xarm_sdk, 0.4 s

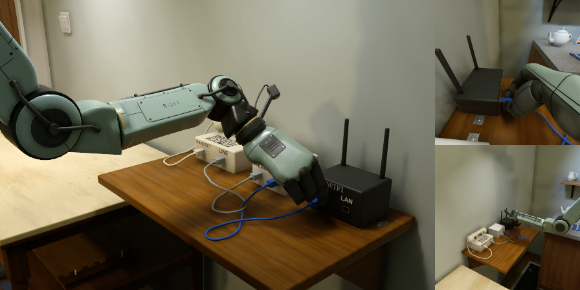R 685 -263 43, 49 -22 -85, -38 -92 2, 0, tips 13 44 147, 21 71 149, 8 54 76, -14 52 68. Camera -55 -674 424, 71 63 -32, 66 -75 -1
arm.set_servo_cartesian([684.8, -263.3, 43.2, 178.6, -32.2, -21.8])
arm.set_gripper_position(0)
arm.move_thumb(13.0, 44.2, 146.7)
arm.move_index(21.3, 71.1, 149.4)
arm.move_middle(8.3, 53.9, 75.9)
arm.move_ring(-13.6, 52.2, 67.6)

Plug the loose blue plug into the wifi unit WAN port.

arm.set_servo_cartesian([694.8, -262.8, 38.7, 178.9, -32.9, -23.8])
arm.move_thumb(22.0, 68.3, 136.6)
arm.move_index(26.8, 44.1, 137.6)
arm.move_middle(8.3, 53.8, 75.7)
arm.move_ring(-13.6, 51.6, 67.5)
